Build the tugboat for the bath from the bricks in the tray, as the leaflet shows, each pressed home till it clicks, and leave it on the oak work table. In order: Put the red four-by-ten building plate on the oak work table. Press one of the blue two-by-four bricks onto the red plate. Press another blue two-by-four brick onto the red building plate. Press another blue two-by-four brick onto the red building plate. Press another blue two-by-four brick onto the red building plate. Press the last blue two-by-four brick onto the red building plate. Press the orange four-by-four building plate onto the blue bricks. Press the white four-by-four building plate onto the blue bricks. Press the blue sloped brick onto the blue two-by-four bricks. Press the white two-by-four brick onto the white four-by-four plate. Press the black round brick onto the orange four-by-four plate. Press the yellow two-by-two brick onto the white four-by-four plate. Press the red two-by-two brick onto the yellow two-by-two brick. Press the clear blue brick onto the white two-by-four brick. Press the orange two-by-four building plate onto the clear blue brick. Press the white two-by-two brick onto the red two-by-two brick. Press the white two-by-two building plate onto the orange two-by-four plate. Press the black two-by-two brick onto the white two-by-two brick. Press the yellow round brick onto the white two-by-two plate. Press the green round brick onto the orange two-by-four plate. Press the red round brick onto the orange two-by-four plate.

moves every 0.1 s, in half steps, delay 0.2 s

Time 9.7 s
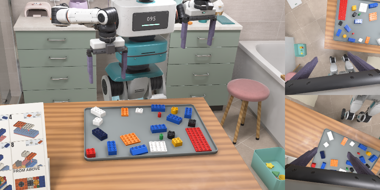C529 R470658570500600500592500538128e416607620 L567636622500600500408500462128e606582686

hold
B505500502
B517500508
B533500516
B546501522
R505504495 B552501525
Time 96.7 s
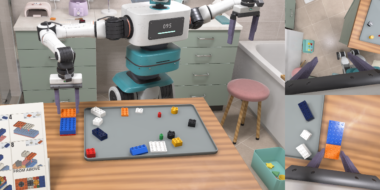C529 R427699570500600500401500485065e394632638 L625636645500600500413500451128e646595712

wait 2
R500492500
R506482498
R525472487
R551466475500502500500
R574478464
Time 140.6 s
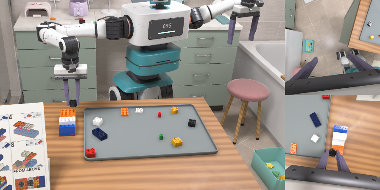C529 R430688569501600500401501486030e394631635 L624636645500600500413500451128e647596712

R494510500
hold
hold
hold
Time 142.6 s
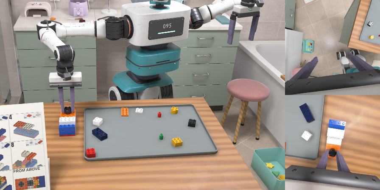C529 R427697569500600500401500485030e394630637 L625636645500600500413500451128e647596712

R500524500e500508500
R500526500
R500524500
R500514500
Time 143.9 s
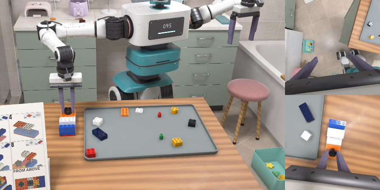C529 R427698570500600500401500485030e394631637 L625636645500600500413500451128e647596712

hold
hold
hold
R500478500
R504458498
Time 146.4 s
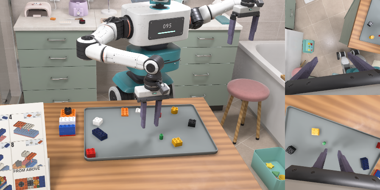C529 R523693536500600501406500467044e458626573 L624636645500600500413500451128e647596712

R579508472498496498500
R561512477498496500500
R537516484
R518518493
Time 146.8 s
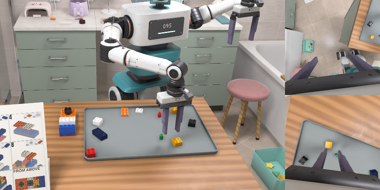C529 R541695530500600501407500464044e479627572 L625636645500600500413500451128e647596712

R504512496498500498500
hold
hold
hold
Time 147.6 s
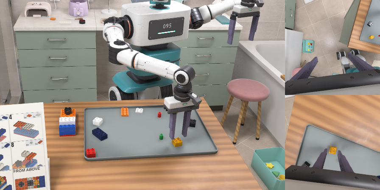C529 R543699529500600500407500464044e481629573 L624636645500600500413500451128e647596712

R500526500
R500514500
hold
hold
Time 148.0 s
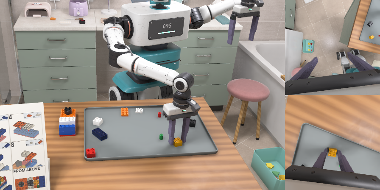C529 R543705529500600500407500464044e482632573 L625636645500600500413500451128e647596712

R500498500500500500460
R500498500500500500460
R500500500500500500460
hold
R500500500500500500460
hold
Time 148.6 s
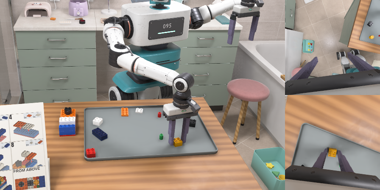C529 R543704529500600500407500464031e482631573 L625636645500600500413500451128e647596712

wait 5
R500472500
R494446502
R472442507500502500500e466466496
R447454513500504500500e436472495
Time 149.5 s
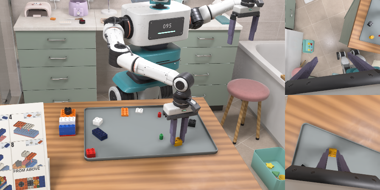C529 R542698529500600500407500464030e481629572 L625636645500600500413500451128e647596712

R423470520500506500500e410484499
R407486525502506500500e398494505
R401492525e399494513
R399494525502504502500
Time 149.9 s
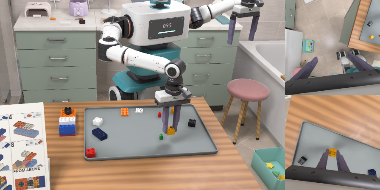C529 R526691533501600499405500468030e462624572 L625636645500600500413500451128e647596712

R399494527502506502500
R399494525502506502500
R401494525502506500500
R401494525502506500500
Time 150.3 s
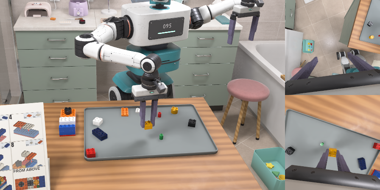C529 R504690539500600499404500471030e440624578 L624636645500600500413500451128e647596712

R399494525500506502500
R399494525500506502500
R401494525502506500500
R401494525502504500500
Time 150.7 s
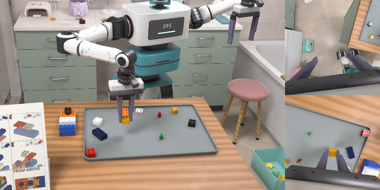C529 R481688544500600499403500476030e421625590 L625636645500600500413500451128e647596712

R401494525502504502500
R401494525500506502500
R401496525500506502500
R401496525502506500500
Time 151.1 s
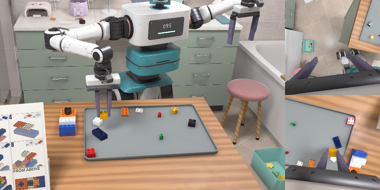C529 R459687550500600499402500480030e407627605 L625636645500600500413500451128e647596712

R405498525502506500500
R409500523
R423504520500504502500e481510551
R441510515e488512537
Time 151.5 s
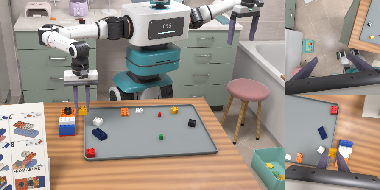C529 R440686555501600500401501484030e399629620 L624636645500600500413500451128e647596712

R464516508
R484518503
R494512502
hold
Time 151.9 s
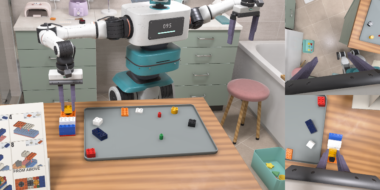C529 R429689558500600500401500485030e397630625 L624636645500600500413500451128e647596712

hold
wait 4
R500504498
R502510498
R500520500
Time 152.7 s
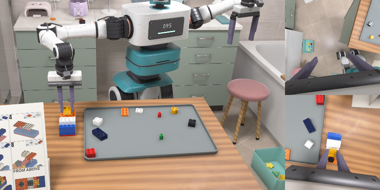C529 R429690558500600500401500485030e397630626 L625636645500600500413500451128e647596712

R500524500
R500520498
R500512498
R500508498
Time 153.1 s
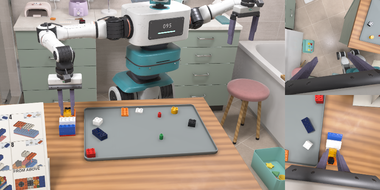C529 R429695558500600500401500485030e397630625 L624636645500600500413500451128e647596712

R500506498
R500506500
R500508500
R500514500
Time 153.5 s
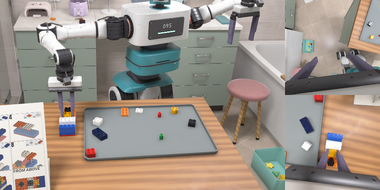C529 R429696557500600500401500485030e397630625 L625636645500600500413500451128e647596712

R500518500
R500522500
R500524500
R500526500
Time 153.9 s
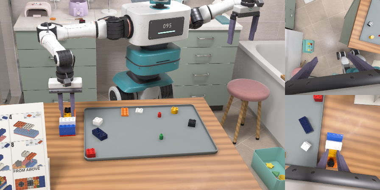C529 R429697557500600500401500485030e397629625 L625636645500600500413500451128e647596712

R500524500
R500514500
R500504500
R500502500
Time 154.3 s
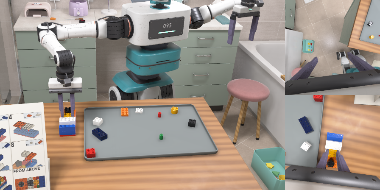C529 R429697557500600500401500485030e397630625 L625636645500600500413500451128e647596712

hold
hold
R500502500500500500510
hold
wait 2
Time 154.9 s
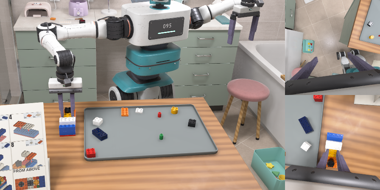C529 R429697557500600500401500485030e397629625 L625636645500600500413500451128e647596712

hold
hold
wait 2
R500478500
R504458496
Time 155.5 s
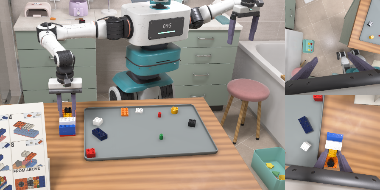C529 R429698557500600500401500485040e397629625 L625636645500600500413500451128e647596712

R515456477500498500500
R530464452500496500503
R540480430502496500500
R548498417502494500500
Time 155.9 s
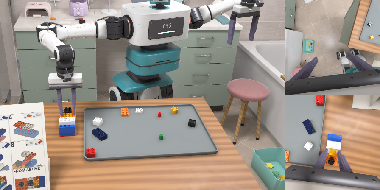C529 R431690554500600500401500484040e399629619 L624636645500600500413500451128e647596712

R552506411500494500500
R554508411498494500500
R552512413498494500500e564490425
R552514413498494500500e571490430
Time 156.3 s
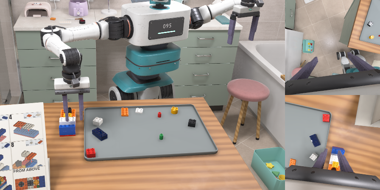C529 R442689535500600501402501480043e411627600 L624636645500600500413500451128e647596712

R550516415496494500500e577492432
R546518420496494502500
R537518432
R527522449498496500500
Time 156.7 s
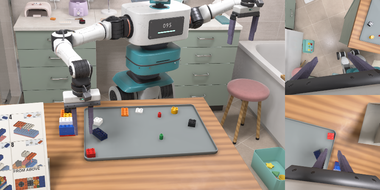C529 R455692515500600501403500475043e428625585 L625636645500600500413500451128e647596712

R516522469
R507518484
R500510494
R500504498
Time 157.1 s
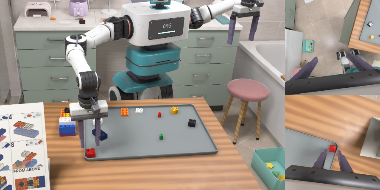C529 R459697507500600501404500473043e438627579 L625636645500600500413500451128e647596712

hold
hold
hold
R500514502
R500526502500502500500
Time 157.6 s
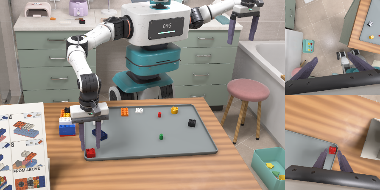C529 R459697507500600500404500473043e438627579 L625636645500600500413500451128e647596712

R500526502
R500520500
R500510500
hold
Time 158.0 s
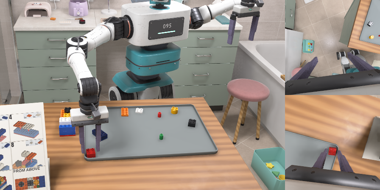C529 R459703507500600500403500474043e438629579 L624636645500600500413500451128e647596712

hold
R500500500500500500460
R500500500500500500460
R500500500500500500460
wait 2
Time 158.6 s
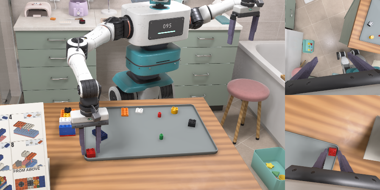C529 R459703507500600500403500474043e438629579 L625636645500600500413500451128e647596712

R500500500500500500490
R500500500500500500490
R500500500500500500490
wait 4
R500474500
R498446504
R487438523500502500500
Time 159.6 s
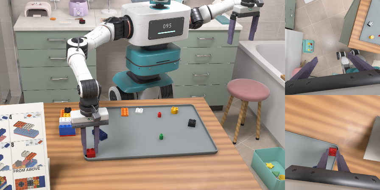C529 R459701507500600500403500474030e438629579 L624636645500600500413500451128e647596712

R474444543500504500500
R461458564500504500500
R452470579502506500500
R446480587502506500500
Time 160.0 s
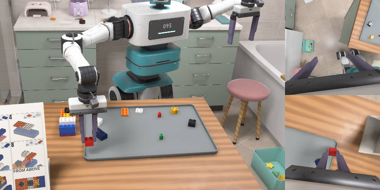C529 R455689514500600499403500476030e426625586 L625636645500600500413500451128e647596712

R446484589502506500500
R448490589504506498500
R448496589504506498500
R448500585502506500500
